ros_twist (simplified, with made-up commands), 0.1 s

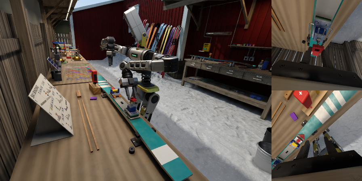R 284 -138 293, 0 0 -100, -52 -86 0, 49. L 314 394 184, 0 58 -82, -100 0 0, 33. Base. Camera 653 1053 515, -45 -82 -36, -89 46 6

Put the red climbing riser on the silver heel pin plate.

right_twist: {linear: {x: 0.000, y: 0.000, z: 0.000}, angular: {x: 0.00, y: 0.00, z: 0.00}}
right_gripper: {position: 0.049}
left_twist: {linear: {x: -0.003, y: -0.009, z: -0.050}, angular: {x: 0.00, y: 0.00, z: 0.00}}
left_gripper: {position: 0.000}
cmd_vel: {linear: {x: 0.000, y: 0.000}, angular: {z: 0.00}}
